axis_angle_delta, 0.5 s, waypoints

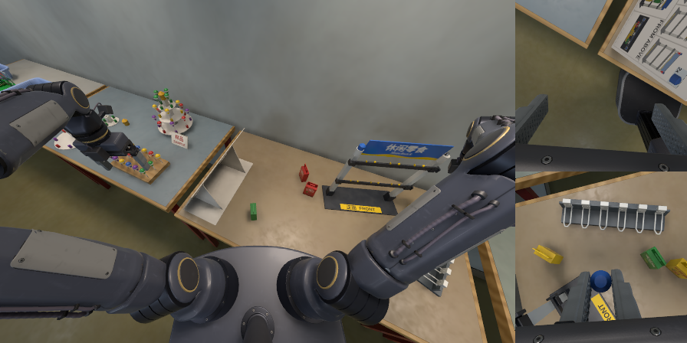R 323 -659 339, -24 -34 -91, -83 56 0, 21. L 371 411 401, 0 0 -100, 0 -100 0, 110. Base. Head 0 54. Camera 45 0 830, 58 0 -81, 0 -100 0

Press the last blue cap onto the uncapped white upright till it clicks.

right position: 10.1 -3.2 7.7; rotation: -0.10 0.04 0.99 24.4; gripper: 0.0
left position: 0.0 0.0 0.0; rotation: -0.93 0.35 0.14 0.1
base: 0.0 0.0 0.0
head: 0.1 0.0
